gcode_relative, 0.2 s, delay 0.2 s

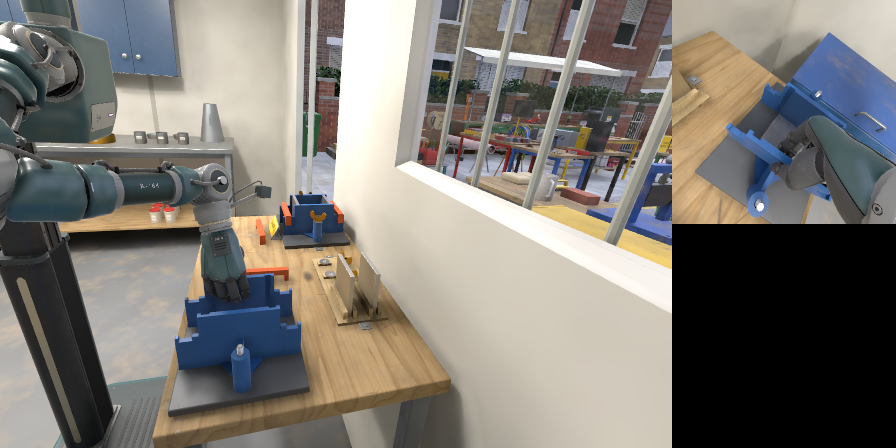R 407 -298 90, 14 28 -95, 13 -96 -26, 5, tips 17 35 124, 22 56 127, 4 55 126, -13 52 123, -27 49 109. Base. Camera 437 -884 478, 24 89 -38, 97 -24 6

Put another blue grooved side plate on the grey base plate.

G91 G1 X0.2 Y-0.3 Z0.3 A-0.2 B0.4 C0.1 S7.5
M100 (thumb) -0.1 -10.3 3.0
M100 (index) 1.1 6.7 1.9
M100 (middle) -0.4 5.0 0.7
M100 (ring) -0.2 3.9 0.6
M100 (little) 0.1 1.6 -0.5
